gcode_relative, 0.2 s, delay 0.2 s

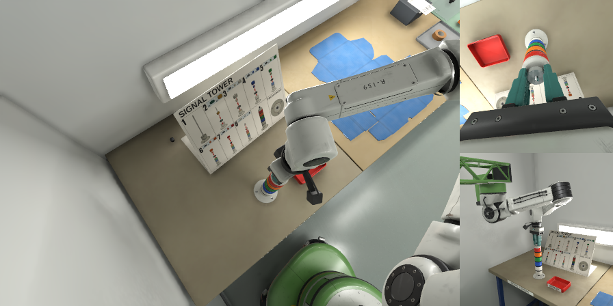R 603 -79 258, 0 0 -100, 21 98 0, 26. Base. Camera 602 138 860, 22 -25 -94, -70 -72 2

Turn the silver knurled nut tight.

G91 G1 X0.0 Y0.0 Z0.0 A0.0 B0.0 C-22.5 S0.0
